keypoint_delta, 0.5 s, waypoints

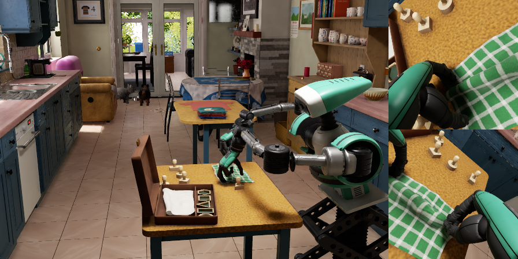R 169 644 2059, 2 99 -10, -97 -1 -25, 0, tips 15 41 124, 24 47 125, 6 52 125, -10 43 56, -22 42 51. L 173 685 1869, 33 94 13, 94 -34 8, 71, tips 15 -3 125, 23 -90 125, 7 -88 125, -10 -40 66, -21 -39 60. Base. Camera 714, 0 24 97, 100 0 0

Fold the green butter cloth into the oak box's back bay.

R500500500t501512495i498495498m500494497r500500500l500500500 L448502501506497501498502500t500500500i500500500m500494501r500500500l500500500 B500500500
